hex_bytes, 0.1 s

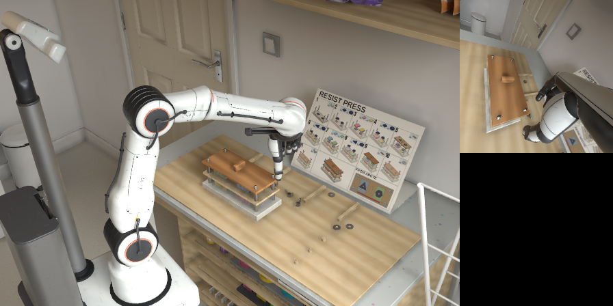R 95 1006 1410, -2 100 0, -1 0 100, 49, tips 22 16 177, 22 109 174, 8 62 106, -14 57 94, -30 55 84. Base. Camera 1185, -3 56 83, 100 5 0

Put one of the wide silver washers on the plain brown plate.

78C7C98337FF7FC85CBCC80082A7B280E7CD7D4800800800800800800800800800800800800
